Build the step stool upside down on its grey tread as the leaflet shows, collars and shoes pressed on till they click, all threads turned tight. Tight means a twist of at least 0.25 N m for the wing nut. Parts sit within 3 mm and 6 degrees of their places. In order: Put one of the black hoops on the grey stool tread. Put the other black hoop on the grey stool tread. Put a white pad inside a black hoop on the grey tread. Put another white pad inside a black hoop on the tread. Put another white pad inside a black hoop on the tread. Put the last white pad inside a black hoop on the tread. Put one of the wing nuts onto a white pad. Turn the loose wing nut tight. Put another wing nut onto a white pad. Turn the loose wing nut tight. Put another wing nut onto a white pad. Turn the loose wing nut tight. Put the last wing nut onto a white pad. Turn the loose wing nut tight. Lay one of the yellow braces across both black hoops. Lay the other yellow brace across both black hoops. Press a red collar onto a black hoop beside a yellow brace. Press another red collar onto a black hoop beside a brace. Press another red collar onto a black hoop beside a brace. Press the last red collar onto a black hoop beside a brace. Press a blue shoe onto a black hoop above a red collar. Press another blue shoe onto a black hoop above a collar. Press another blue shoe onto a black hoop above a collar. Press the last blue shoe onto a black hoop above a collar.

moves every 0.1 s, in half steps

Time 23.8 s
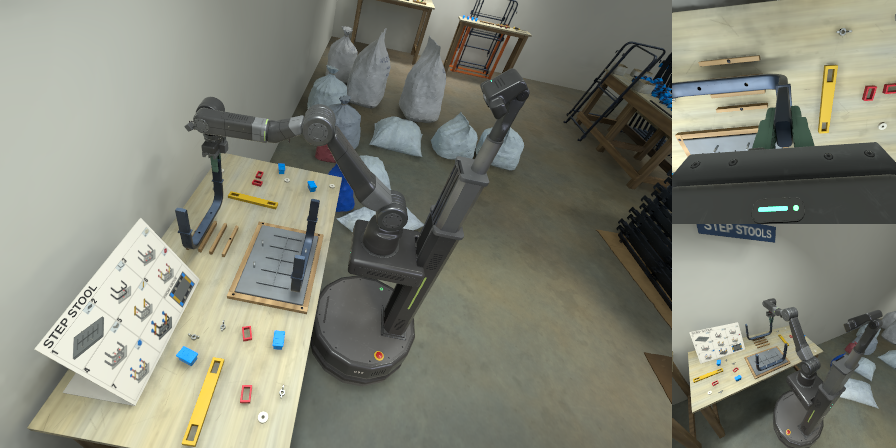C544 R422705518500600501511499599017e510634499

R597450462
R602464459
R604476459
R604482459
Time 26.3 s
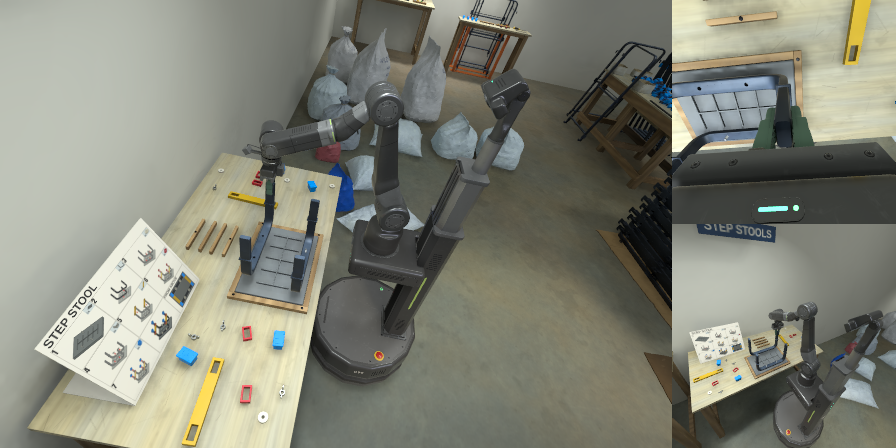C544 R473709500501600500511500599017e554607493

R502500498
R500508498
R502512498
R502514500
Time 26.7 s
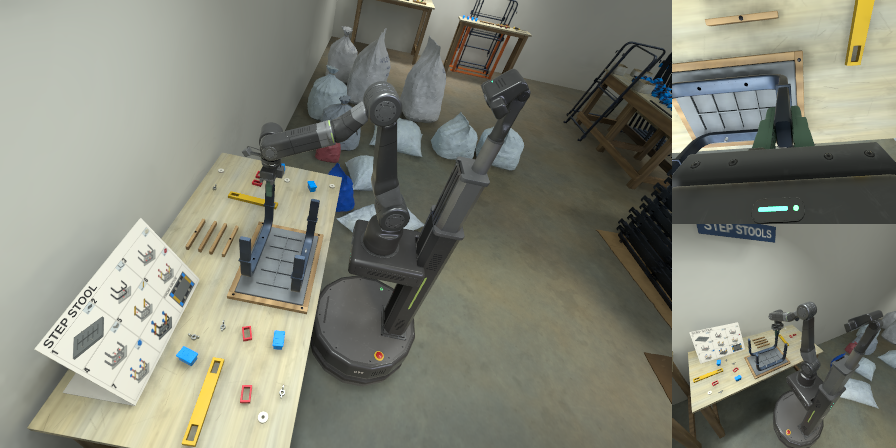C544 R473712500501600499511501599017e553607493

R502516500
R502516498
R502516498
R502516500
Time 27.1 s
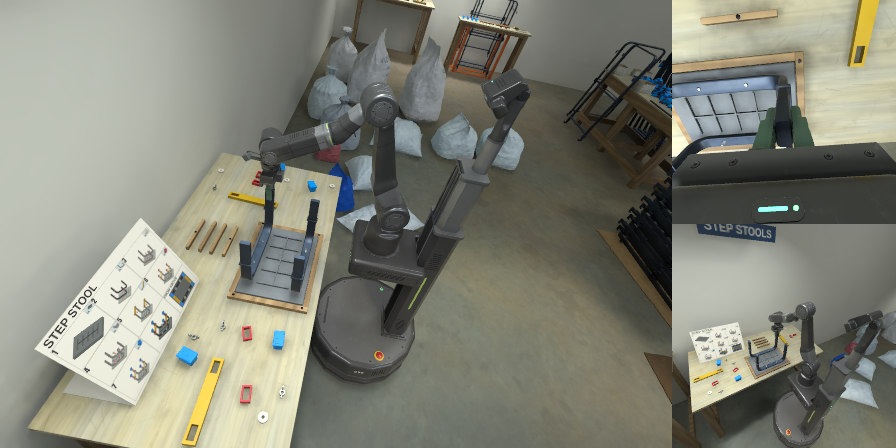C544 R473716500501600499511500599017e551608493

R502514500
R502512498
hold
hold
R502498500
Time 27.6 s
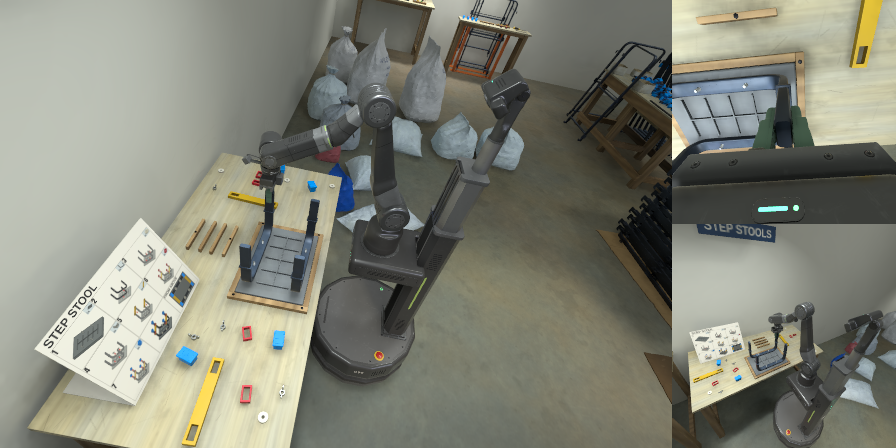C544 R473719500501600500511500599017e549608492

hold
R502502500500500500533
hold
hold
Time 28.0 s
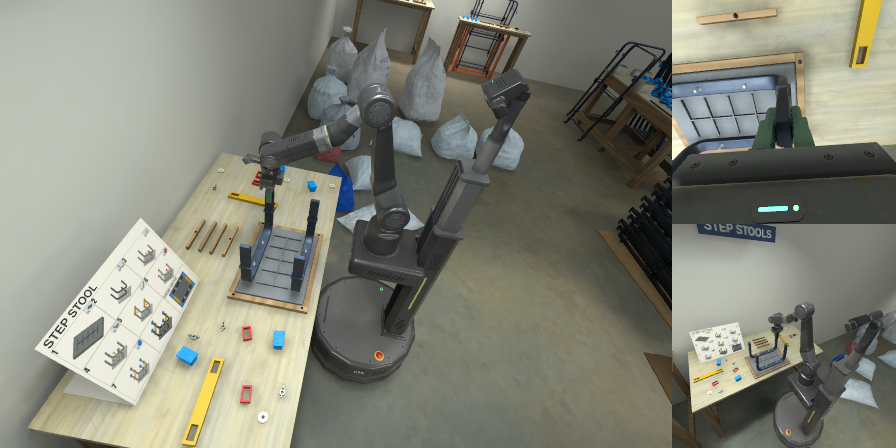C544 R473719500501600500511500599027e549609492

R502500500
hold
hold
R502494500
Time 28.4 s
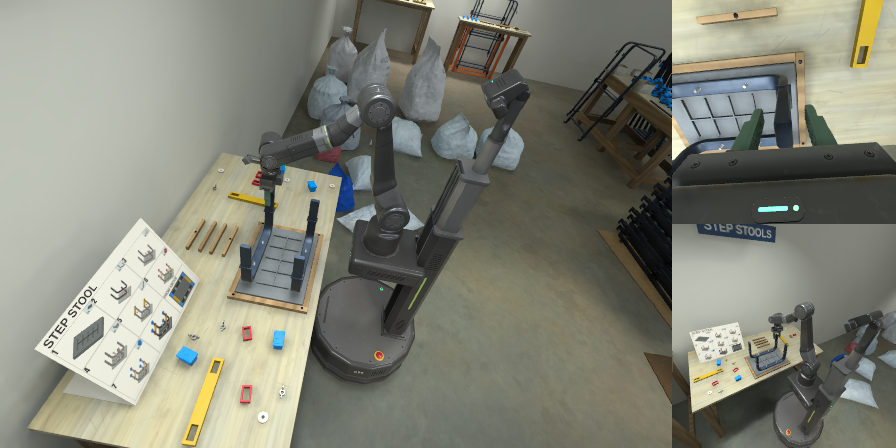C544 R473719500501600499511500599050e549609492

R502474500
R502448502
R503416508
R504402522
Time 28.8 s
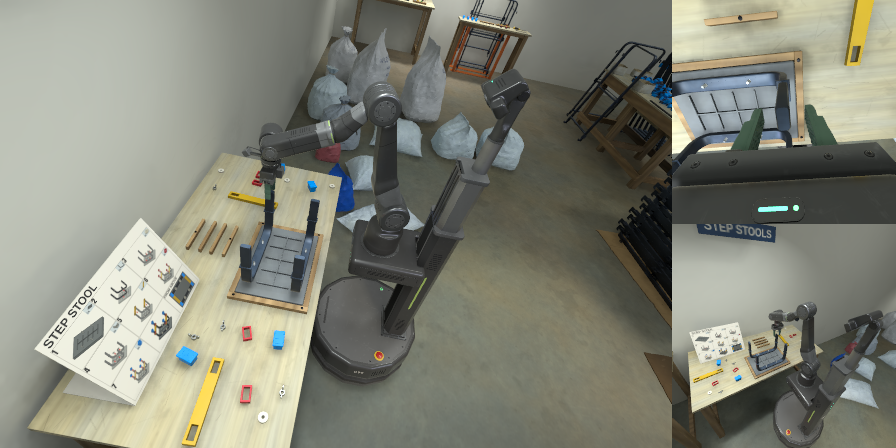C544 R473708500501600499511500599050e554607493

R506440560
R508494598
R510532616500500500500
R510548614
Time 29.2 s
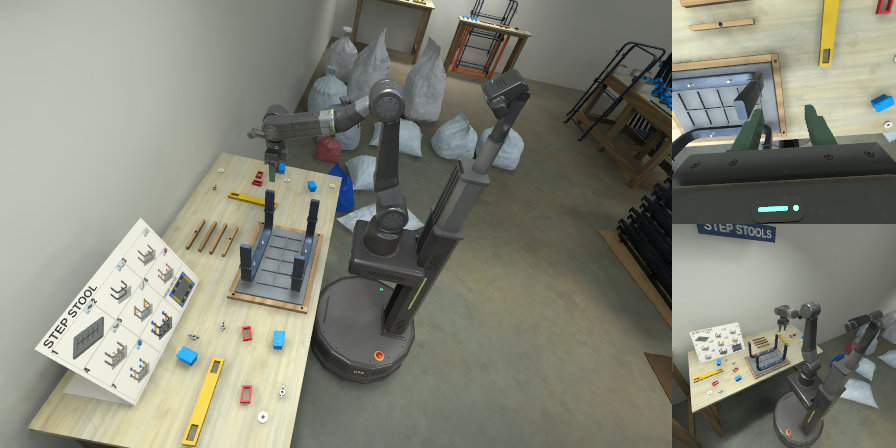C544 R474704518501600499511501599050e555606499

R511558609
R511562605502500502500
R509564606
R509566604
